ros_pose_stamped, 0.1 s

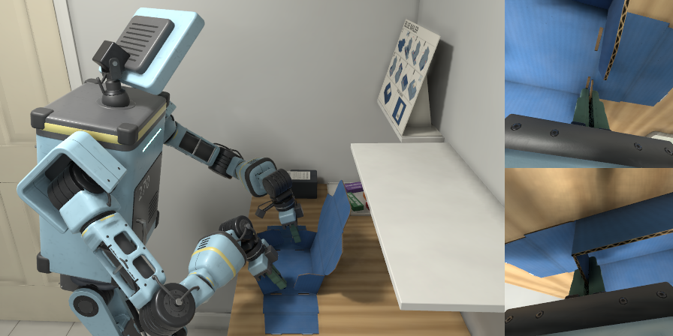R 460 -85 45, 57 2 -82, -1 100 1, 3. L 505 144 48, 29 1 -96, -2 100 0, 3. Base. Camera 501 -1133 865, -9 91 -41, 100 9 -4
right_pose: {position: {x: 0.4599, y: -0.0854, z: 0.0452}, orientation: {x: -0.003, y: 0.955, z: 0.008, w: 0.297}}
right_gripper: {position: 0.0031}
left_pose: {position: {x: 0.5050, y: 0.1439, z: 0.0484}, orientation: {x: -0.011, y: 0.989, z: 0.003, w: 0.149}}
left_gripper: {position: 0.0033}
base: {forward: 0.0000, left: 0.0000, turn_left: 0.000}

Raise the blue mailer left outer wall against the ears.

right_pose: {position: {x: 0.4643, y: -0.0846, z: 0.0302}, orientation: {x: 0.003, y: 0.954, z: -0.002, w: 0.300}}
right_gripper: {position: 0.0046}
left_pose: {position: {x: 0.5003, y: 0.1416, z: 0.0345}, orientation: {x: -0.003, y: 0.992, z: 0.000, w: 0.130}}
left_gripper: {position: 0.0039}
